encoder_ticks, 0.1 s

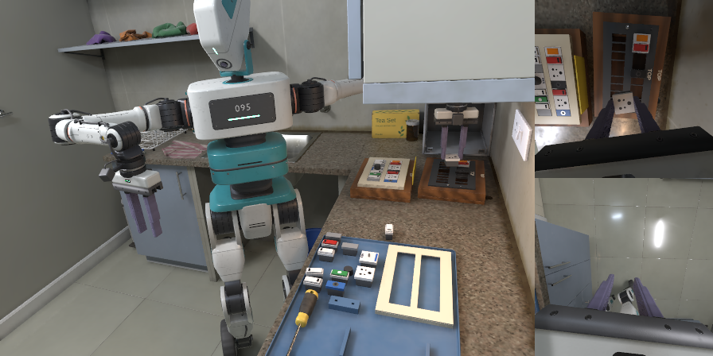R joints 105 63 -100 111 98 -91 -95, 420 -301 174, 0 0 -100, -61 -79 0, 46. L joints 91 118 -89 83 90 -92 -57, 161 709 136, 1 -1 -100, 37 93 -1, 44. Torso joints 382. Base. Camera 1340 -58 666, -92 8 -39, 14 98 -11
3242,2769,916,3313,3161,1012,964,46,3085,3386,1036,2993,3071,1000,1405,44,382,0,0,2048

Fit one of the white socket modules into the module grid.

3243,2769,916,3313,3161,1010,965,46,3069,3362,1047,2833,3065,1004,1189,34,381,0,0,2048
